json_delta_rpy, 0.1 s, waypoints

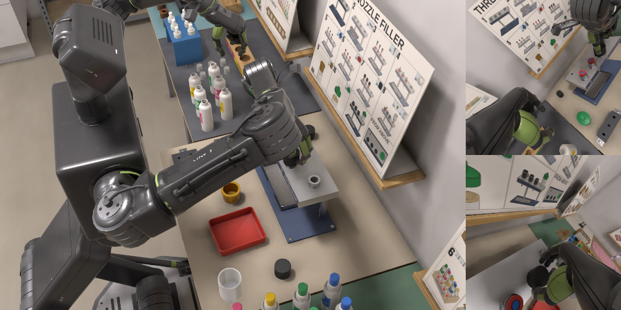R 455 -21 219, -1 -2 -100, 41 -91 1, 46, tips 15 16 124, 24 77 125, 6 77 125, -10 41 66, -21 39 60. L 392 304 317, 0 0 -100, -94 34 0, 21, tips 15 -22 124, 15 -72 126, 7 -43 74, -10 -41 66, -21 -39 59. Base. Camera 126 -814 1151, 15 66 -74, 96 -27 -5

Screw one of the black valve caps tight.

{"right": {"position": {"x": -0.3, "y": -1.0, "z": -0.1}, "rotation": {"roll": 0.5, "pitch": 0.7, "yaw": 37.8}, "grip": 0.47, "thumb": {"thumb_x": 0.1, "thumb_y": 0.1, "thumb_z": 0.0}, "index": {"index_x": 0.0, "index_y": -0.2, "index_z": 0.0}, "middle": {"middle_x": 0.0, "middle_y": -0.1, "middle_z": 0.0}, "ring": {"ring_x": -0.1, "ring_y": 0.0, "ring_z": -0.5}, "little": {"little_x": -0.5, "little_y": 0.0, "little_z": 0.1}}, "left": {"position": {"x": 0.0, "y": -0.5, "z": -0.5}, "rotation": {"roll": -0.3, "pitch": 0.2, "yaw": 0.0}, "grip": 0.23, "thumb": {"thumb_x": -0.1, "thumb_y": -0.1, "thumb_z": 0.0}, "index": {"index_x": 0.8, "index_y": -0.5, "index_z": 0.1}, "middle": {"middle_x": -0.1, "middle_y": -0.2, "middle_z": -0.2}, "ring": {"ring_x": 0.0, "ring_y": 0.0, "ring_z": 0.2}, "little": {"little_x": 0.2, "little_y": -0.1, "little_z": -0.1}}, "base": {"forward": -0.5, "left": -0.3, "turn_left": 0.0}}
